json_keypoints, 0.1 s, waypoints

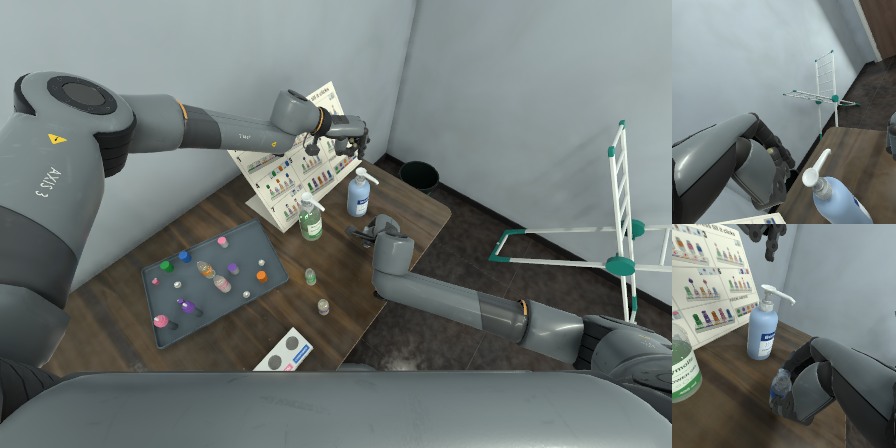R 493 -92 91, 19 31 -93, 87 -50 1, 21, tips 17 27 123, 25 66 125, 6 64 124, -14 43 57. L 660 -61 240, 10 -29 -95, -32 90 -31, 0, tips 23 -44 81, 23 -47 124, 6 -44 75, -13 -40 67. Base. Head 0 57. Camera 120 0 727, 55 0 -84, 0 -100 0
{"right": {"points": [470.0, -128.9, 202.9, 475.5, -81.3, 90.9, 511.1, -101.9, 91.5], "thumb": [16.6, 27.0, 123.3], "index": [25.2, 65.5, 125.1], "middle": [5.6, 63.7, 124.4], "ring": [-13.6, 43.1, 56.5]}, "left": {"points": [647.4, -27.0, 354.0, 656.6, -52.5, 236.7, 663.1, -70.5, 242.8], "thumb": [23.3, -43.8, 80.7], "index": [23.5, -46.9, 123.7], "middle": [5.6, -43.6, 75.0], "ring": [-13.1, -40.1, 66.9]}, "base": [0.0, 0.0, 0.000], "head": [-0.002, 0.994]}

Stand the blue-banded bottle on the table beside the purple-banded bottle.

{"right": {"points": [398.9, -84.9, 187.3, 409.1, -42.0, 74.9, 432.4, -55.4, 75.1], "thumb": [19.0, 48.4, 116.5], "index": [24.2, 52.0, 120.6], "middle": [5.6, 55.7, 121.3], "ring": [-13.4, 42.3, 56.3]}, "left": {"points": [648.0, -27.1, 352.9, 656.9, -52.8, 235.6, 663.5, -70.7, 241.7], "thumb": [24.3, -43.6, 80.0], "index": [23.9, -48.3, 124.3], "middle": [5.6, -43.4, 74.6], "ring": [-13.0, -40.1, 67.1]}, "head": [-0.014, 0.982]}
